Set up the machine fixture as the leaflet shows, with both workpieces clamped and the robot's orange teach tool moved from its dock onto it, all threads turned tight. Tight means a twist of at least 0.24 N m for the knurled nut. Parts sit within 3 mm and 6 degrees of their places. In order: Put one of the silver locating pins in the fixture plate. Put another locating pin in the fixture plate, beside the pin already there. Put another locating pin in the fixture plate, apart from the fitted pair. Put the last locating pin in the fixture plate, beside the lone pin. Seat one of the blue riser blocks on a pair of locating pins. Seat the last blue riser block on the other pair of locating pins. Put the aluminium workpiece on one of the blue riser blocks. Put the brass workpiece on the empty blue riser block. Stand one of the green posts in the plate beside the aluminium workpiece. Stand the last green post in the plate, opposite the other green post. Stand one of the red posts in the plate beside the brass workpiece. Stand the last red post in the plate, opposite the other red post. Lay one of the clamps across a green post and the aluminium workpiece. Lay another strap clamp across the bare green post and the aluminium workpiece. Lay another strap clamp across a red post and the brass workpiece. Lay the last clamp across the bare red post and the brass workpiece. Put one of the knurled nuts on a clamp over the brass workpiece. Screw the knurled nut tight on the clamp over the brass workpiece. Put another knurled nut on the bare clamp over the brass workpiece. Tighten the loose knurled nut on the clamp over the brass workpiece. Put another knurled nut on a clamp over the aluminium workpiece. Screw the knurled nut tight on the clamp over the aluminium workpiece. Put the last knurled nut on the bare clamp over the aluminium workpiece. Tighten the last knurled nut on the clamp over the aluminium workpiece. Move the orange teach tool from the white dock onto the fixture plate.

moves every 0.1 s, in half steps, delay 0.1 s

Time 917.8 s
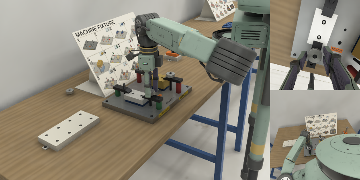C528 R509625486500600500525500597042e555569408

R500500500500386500500e501498501
R500500500500384500500e501496501
R500500500500384500500e501496501
R500500500500388500500e500498500
R500500500500396500500e501496501
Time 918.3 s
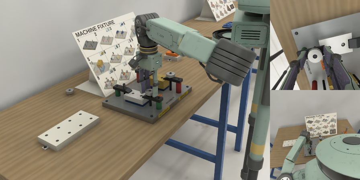C528 R509625486500600500429500570042e555569408

R500500500500410500500e500500500
R500500500500444500500
hold
R500500500
R500502500500500500489
